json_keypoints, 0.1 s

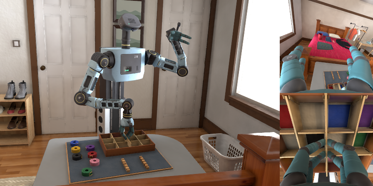R 297 -189 72, -2 -2 -100, -42 -91 3, 0, tips 19 -7 130, 19 7 130, -19 7 130, -19 -7 130. L 407 158 711, 80 -59 -13, -56 -80 21, 112, tips 19 66 131, 19 -66 131, -19 -66 131, -19 66 131. Base. Camera 1416 -1171 739, -69 68 -24, 69 72 4
{"right": {"points": [299.0, -185.9, 192.3, 301.1, -179.7, 72.1, 292.7, -197.9, 72.7], "thumb": [18.7, -6.7, 129.7], "index": [18.6, 7.1, 130.1], "middle": [-18.6, 7.3, 130.2], "ring": [-18.6, -6.5, 130.4]}, "left": {"points": [311.6, 228.7, 726.2, 370.0, 104.9, 725.1, 444.0, 210.1, 696.9], "thumb": [18.6, 66.1, 131.0], "index": [18.6, -66.1, 131.0], "middle": [-18.6, -66.1, 131.0], "ring": [-18.6, 66.1, 131.0]}, "base": [0.0, 0.0, 0.000]}

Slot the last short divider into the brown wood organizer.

{"right": {"points": [299.1, -186.4, 185.0, 301.1, -180.2, 64.8, 292.7, -198.3, 65.3], "thumb": [18.7, 9.6, 121.4], "index": [18.6, -21.2, 112.3], "middle": [-18.6, -20.7, 111.8], "ring": [-18.6, 22.1, 111.4]}, "left": {"points": [311.9, 228.9, 725.9, 370.3, 105.1, 724.9, 444.4, 210.3, 696.8]}, "base": [-0.1, 0.0, 0.000]}
